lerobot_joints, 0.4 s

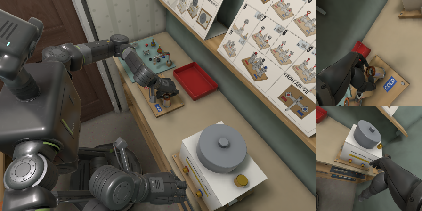R joints 89 82 -59 138 -102 87 -125, 363 -294 236, 0 0 -100, 100 0 0, 96, tips 15 -12 123, 21 106 124, 4 106 125, -13 107 122, -28 104 102. L joints 69 40 -72 119 35 -97 66, 474 157 78, 0 18 -98, -100 -2 0, 20, tips 17 -22 107, 17 -69 108, 6 -44 68, -10 -41 60, -22 -41 54. Torso joints 255. Base. Camera 347 -406 834, 8 56 -82, 99 -17 -2
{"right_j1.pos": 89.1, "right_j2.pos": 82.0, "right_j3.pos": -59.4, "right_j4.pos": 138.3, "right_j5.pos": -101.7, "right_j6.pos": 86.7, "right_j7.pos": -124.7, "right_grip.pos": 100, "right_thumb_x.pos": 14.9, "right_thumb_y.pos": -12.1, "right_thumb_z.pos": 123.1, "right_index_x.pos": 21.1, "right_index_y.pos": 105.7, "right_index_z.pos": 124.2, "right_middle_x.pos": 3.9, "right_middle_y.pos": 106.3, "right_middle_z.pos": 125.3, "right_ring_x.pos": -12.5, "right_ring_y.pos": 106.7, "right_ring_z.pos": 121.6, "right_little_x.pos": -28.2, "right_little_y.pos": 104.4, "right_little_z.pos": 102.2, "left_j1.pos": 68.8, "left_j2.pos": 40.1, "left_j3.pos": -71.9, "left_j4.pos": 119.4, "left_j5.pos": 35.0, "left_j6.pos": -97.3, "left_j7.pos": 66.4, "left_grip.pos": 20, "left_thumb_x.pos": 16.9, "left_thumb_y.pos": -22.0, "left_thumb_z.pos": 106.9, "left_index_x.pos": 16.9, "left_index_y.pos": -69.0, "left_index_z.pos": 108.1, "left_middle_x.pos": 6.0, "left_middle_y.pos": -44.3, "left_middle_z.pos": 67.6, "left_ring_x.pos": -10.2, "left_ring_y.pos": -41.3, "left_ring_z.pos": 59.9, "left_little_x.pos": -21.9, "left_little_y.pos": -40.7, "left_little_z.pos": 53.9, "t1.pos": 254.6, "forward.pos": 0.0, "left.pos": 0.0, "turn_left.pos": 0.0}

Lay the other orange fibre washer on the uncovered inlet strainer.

{"right_j1.pos": 89.1, "right_j2.pos": 81.9, "right_j3.pos": -59.4, "right_j4.pos": 138.3, "right_j5.pos": -101.7, "right_j6.pos": 86.7, "right_j7.pos": -124.7, "right_grip.pos": 100, "right_thumb_x.pos": 14.9, "right_thumb_y.pos": -12.0, "right_thumb_z.pos": 123.1, "right_index_x.pos": 21.1, "right_index_y.pos": 105.6, "right_index_z.pos": 124.3, "right_middle_x.pos": 3.9, "right_middle_y.pos": 106.3, "right_middle_z.pos": 125.3, "right_ring_x.pos": -12.6, "right_ring_y.pos": 106.7, "right_ring_z.pos": 121.6, "right_little_x.pos": -28.2, "right_little_y.pos": 104.3, "right_little_z.pos": 102.2, "left_j1.pos": 68.8, "left_j2.pos": 39.6, "left_j3.pos": -72.0, "left_j4.pos": 118.8, "left_j5.pos": 34.8, "left_j6.pos": -97.2, "left_j7.pos": 66.3, "left_grip.pos": 5, "left_thumb_x.pos": 16.2, "left_thumb_y.pos": -23.8, "left_thumb_z.pos": 105.6, "left_index_x.pos": 17.3, "left_index_y.pos": -64.5, "left_index_z.pos": 106.2, "left_middle_x.pos": 6.0, "left_middle_y.pos": -44.3, "left_middle_z.pos": 67.7, "left_ring_x.pos": -10.4, "left_ring_y.pos": -41.2, "left_ring_z.pos": 60.1, "left_little_x.pos": -21.5, "left_little_y.pos": -40.8, "left_little_z.pos": 53.9, "t1.pos": 254.6, "forward.pos": 0.0, "left.pos": 0.0, "turn_left.pos": 0.0}
